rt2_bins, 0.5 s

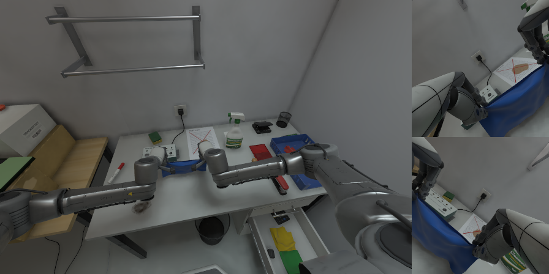R 633 -98 864, 29 2 -96, 96 6 29, 0, tips 16 34 135, 25 49 134, 7 53 136, -11 52 132. L 638 92 866, 29 -3 -96, -95 12 -29, 0, tips 16 -37 135, 25 -51 135, 6 -53 136, -11 -51 132. Base. Head -11 43. Camera 137 -16 1476, 71 -15 -68, -20 -98 0

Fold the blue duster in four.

0 130 128 115 129 110 128 255 128 128 128 128 128 128 128 128 128 128 128 128 131 129 115 125 109 128 255 128 128 128 128 128 128 128 128 128 128 128 128 128 128 128 128 128
